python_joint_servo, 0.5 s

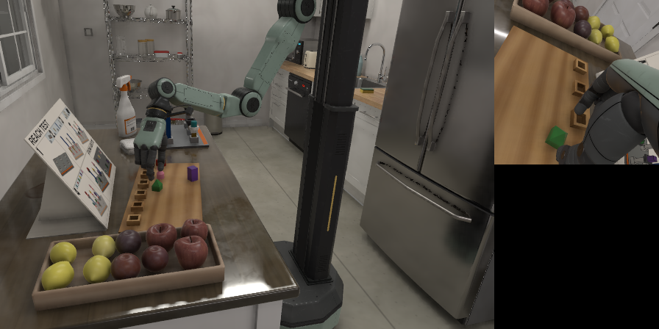R joints -22 27 82 25 -81 -42, 625 325 992, 0 0 -100, 40 92 0, 33, tips 20 20 149, 20 92 150, 8 53 90, -13 48 80. Torso joints 780. Base. Camera 609 1398 1462, -23 -89 -39, -97 23 4
arm.servo_j([-0.380, 0.470, 1.425, 0.438, -1.420, -0.737])
arm.gripper.move(0.033)
arm.move_thumb(0.020, 0.020, 0.149)
arm.move_index(0.020, 0.092, 0.150)
arm.move_middle(0.008, 0.053, 0.090)
arm.move_ring(-0.013, 0.048, 0.080)
torso.move(0.780)
base.move(0.000, 0.000, 0.000)

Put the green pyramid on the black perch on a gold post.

arm.servo_j([-0.378, 0.467, 1.387, 0.447, -1.384, -0.764])
arm.gripper.move(0.026)
arm.move_thumb(0.020, 0.025, 0.149)
arm.move_index(0.020, 0.087, 0.150)
arm.move_middle(0.008, 0.053, 0.089)
arm.move_ring(-0.013, 0.049, 0.080)
